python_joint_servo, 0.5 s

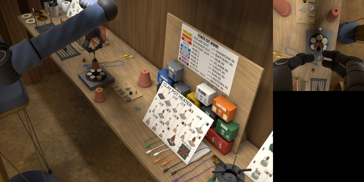R joints 107 5 -110 93 -71 16 -2, 735 149 257, 0 0 -100, -100 1 0, 20, tips 0 -23 159, 15 19 160, -15 21 160. Torso joints 874. Base. Camera -129 -1568 1439, 45 63 -63, 82 -57 1
arm.servo_j([1.867, 0.082, -1.922, 1.621, -1.235, 0.272, -0.028])
arm.gripper.move(0.020)
arm.move_thumb(0.000, -0.023, 0.159)
arm.move_index(0.015, 0.019, 0.160)
arm.move_middle(-0.015, 0.021, 0.160)
torso.move(0.874)
base.move(0.000, 0.000, 0.000)

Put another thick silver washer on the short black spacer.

arm.servo_j([1.845, 0.080, -1.932, 1.618, -1.224, 0.250, -0.029])
arm.gripper.move(0.006)
arm.move_thumb(0.000, -0.021, 0.158)
arm.move_index(0.015, 0.017, 0.159)
arm.move_middle(-0.015, 0.017, 0.158)
